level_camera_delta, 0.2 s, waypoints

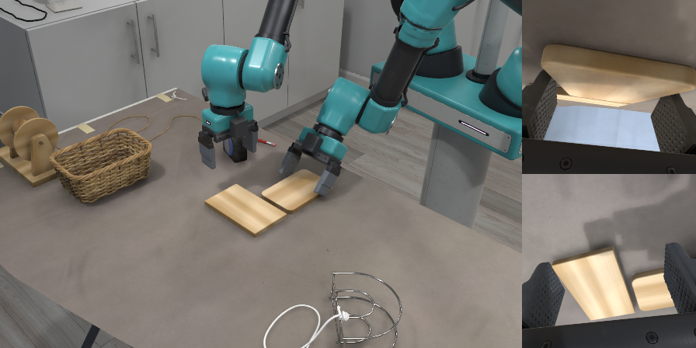R -67 627 1035, 0 100 0, 79 0 61, 94. L 90 684 1016, -47 76 -46, 70 0 -71, 89. Camera 709, 0 55 83, 100 0 0

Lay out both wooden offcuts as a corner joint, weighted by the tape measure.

R497484547501508500476 L500500500500500500487
